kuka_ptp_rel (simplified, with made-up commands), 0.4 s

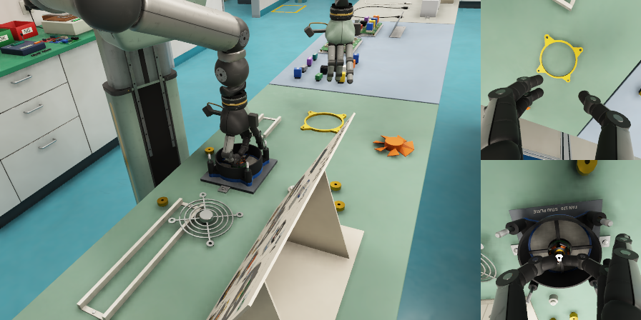R joints 92 5 -115 108 -66 -6 79, 380 19 42, 0 0 -100, -39 92 0, 5, tips 0 -14 129, 23 89 140, 0 9 131, -23 79 145. L joints 124 81 -127 128 -83 3 92, 370 396 162, 0 -2 -100, -72 70 -1, 56, tips 0 38 145, 23 -36 146, 0 -36 147, -23 -103 129. Torso joints 759. Base. Camera 1059 -462 573, -68 49 -54, 62 78 -8

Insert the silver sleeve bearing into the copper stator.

R: GRIP(7.0)
R: SET_thumb({thumb_x 0.0, thumb_y -9.8, thumb_z 5.3})
R: SET_middle({middle_x 0.0, middle_y 13.0, middle_z 7.0})
L: GRIP(56.3)
